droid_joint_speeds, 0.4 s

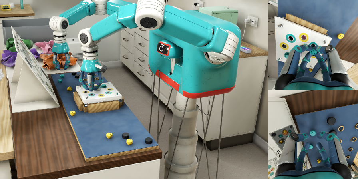R joints 87 68 -90 87 102 -77 -88, 513 -359 77, -1 0 -100, -54 84 0, 30, tips 0 -22 123, 22 0 123, 0 22 123, -21 0 123. L joints 119 22 -115 79 -48 60 123, 471 13 103, -1 0 -100, 45 89 -1, 15, tips 0 13 122, 14 0 122, 0 -15 122, -15 0 122. Torso joints 448. Base. Camera 847 1300 656, -37 -84 -39, -92 39 3

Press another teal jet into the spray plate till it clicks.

[-0.07, -0.04, -0.03, -0.02, -0.04, 0.10, 0.00, 0.76, 0.000, 0.000, 0.000, 0.000, 0.000, 0.000, 0.000, 0.000, 0.000, 0.000, 0.000, 0.000, -0.06, -0.04, -0.03, 0.00, -0.04, -0.07, 0.02, 0.99, 0.000, 0.034, 0.020, 0.048, 0.000, 0.030, 0.000, -0.046, 0.029, -0.044, 0.000, 0.027, 0.000, 0.000, 0.000, 0.000]
